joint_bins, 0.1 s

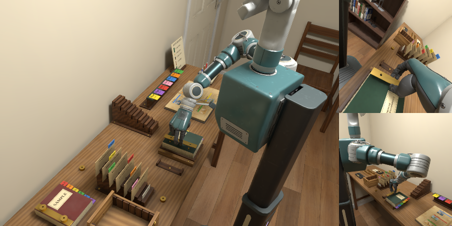R joints 82 40 -122 118 98 -29 -49, 311 0 95, -2 4 -100, -35 94 5, 18, tips 14 29 124, 24 61 126, 7 62 125, -10 42 56, -22 42 51. Torso joints 792. Base. Camera -276 758 955, 53 -60 -60, -70 -71 9

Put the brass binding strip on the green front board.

128 128 128 128 128 128 128 8 128 128 128 128 128 128 128 128 128 128 128 128 128 128 128 128 128 128 128
